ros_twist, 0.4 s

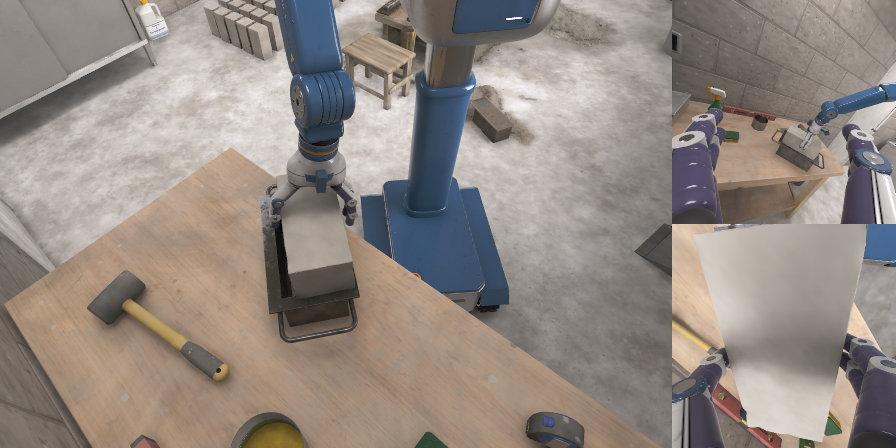R 533 -376 182, 9 -17 -98, -16 97 -18, 114, tips 0 -66 145, 12 65 146, -12 65 146. L 583 139 464, 39 -92 -7, -85 -39 36, 126, tips 0 75 145, 12 -74 147, -12 -74 147. Camera 990 -308 760, -60 -4 -80, 3 100 -7

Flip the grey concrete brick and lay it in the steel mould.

right_twist: {linear: {x: 0.024, y: 0.002, z: -0.033}, angular: {x: 0.26, y: 0.07, z: -0.08}}
right_gripper: {position: 0.086}
right_thumb: {thumb_x: 0.000, thumb_y: 0.013, thumb_z: 0.001}
right_index: {index_x: 0.000, index_y: -0.015, index_z: 0.004}
right_middle: {middle_x: 0.000, middle_y: -0.016, middle_z: 0.004}
left_twist: {linear: {x: 0.000, y: 0.000, z: 0.000}, angular: {x: 0.00, y: 0.00, z: 0.00}}
left_gripper: {position: 0.126}
left_thumb: {thumb_x: 0.000, thumb_y: 0.000, thumb_z: 0.000}
left_index: {index_x: 0.000, index_y: 0.000, index_z: 0.000}
left_middle: {middle_x: 0.000, middle_y: 0.000, middle_z: 0.000}
